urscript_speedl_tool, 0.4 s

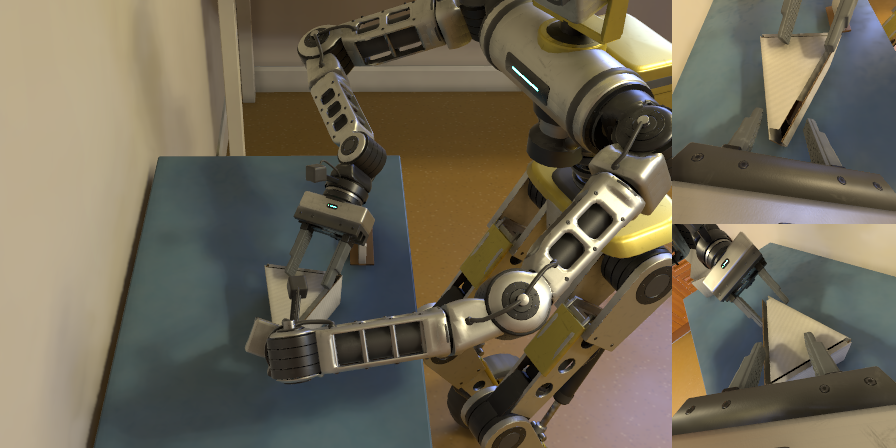R -35 994 1091, -39 53 -76, -87 7 49, 54. L -70 1029 985, -10 66 75, 94 31 -15, 56. Base. Camera 1835, 0 63 77, 100 0 0

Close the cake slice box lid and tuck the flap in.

speedl(in_tool([0.002, 0.000, -0.002, 0.00, 0.00, 0.00]), a=5) # right
rq_move(130) # right
speedl(in_tool([0.000, 0.000, 0.000, 0.00, 0.00, 0.00]), a=5) # left
rq_move(124) # left
set_base([0.000, 0.000, 0.000])
